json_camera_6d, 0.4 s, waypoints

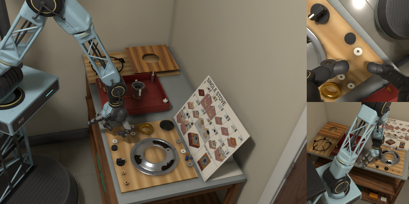R -177 139 1602, -8 75 66, -87 -37 33, 33, tips 0 -29 158, 30 124 157, 0 27 160, -30 124 157. Base. Camera 1247, 8 -75 -65
{"arm": {"position": [-0.177, 0.139, 1.602], "rotation": [-0.490, 0.547, -0.678, -0.868, -0.374, 0.326], "gripper": 0.033, "thumb": [0.000, -0.029, 0.158], "index": [0.030, 0.124, 0.157], "middle": [0.000, 0.027, 0.160], "ring": [-0.030, 0.124, 0.157]}, "base": [0.000, 0.000, 0.000]}

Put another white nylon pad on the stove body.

{"arm": {"position": [-0.184, 0.186, 1.640], "rotation": [-0.483, 0.545, -0.685, -0.872, -0.368, 0.322], "gripper": 0.033, "thumb": [0.000, -0.029, 0.158], "index": [0.030, 0.124, 0.158], "middle": [0.000, 0.027, 0.160], "ring": [-0.030, 0.124, 0.158]}, "base": [0.000, 0.000, 0.000]}
